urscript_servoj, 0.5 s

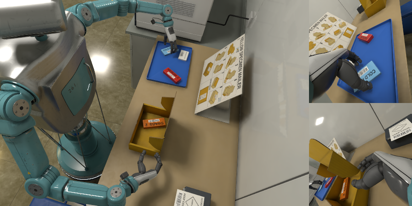R joints 23 31 -12 83 100 -58 22, 513 -166 960, -16 97 -17, 96 12 -24, 40, tips 15 19 124, 21 74 126, 4 74 125. L joints 37 70 -36 51 116 -69 -83, 432 577 892, 0 0 -100, -71 71 0, 72, tips 15 -3 124, 21 -90 125, 4 -90 125. Torso joints 345. Base. Camera 546 -470 1843, -8 54 -84, 96 26 7
servoj([0.4016, 0.5378, -0.2167, 1.4531, 1.7470, -1.0162, 0.3906]) # right
rq_move(150) # right
set_thumb([0.015, 0.019, 0.124]) # right
set_index([0.021, 0.074, 0.126]) # right
set_middle([0.004, 0.074, 0.125]) # right
servoj([0.6523, 1.2147, -0.6294, 0.8908, 2.0209, -1.1991, -1.4402]) # left
rq_move(65) # left
set_thumb([0.015, -0.003, 0.124]) # left
set_index([0.021, -0.090, 0.125]) # left
set_middle([0.004, -0.090, 0.125]) # left
set_torso([0.345])
set_base([0.000, 0.000, 0.0000])

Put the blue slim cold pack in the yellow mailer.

set_thumb([0.015, 0.019, 0.125]) # right
set_middle([0.004, 0.075, 0.125]) # right
servoj([0.6550, 1.1614, -0.6298, 0.8198, 2.0023, -1.1883, -1.4909]) # left
rq_move(69) # left
set_thumb([0.015, -0.006, 0.124]) # left
set_index([0.021, -0.087, 0.125]) # left
set_middle([0.004, -0.087, 0.125]) # left
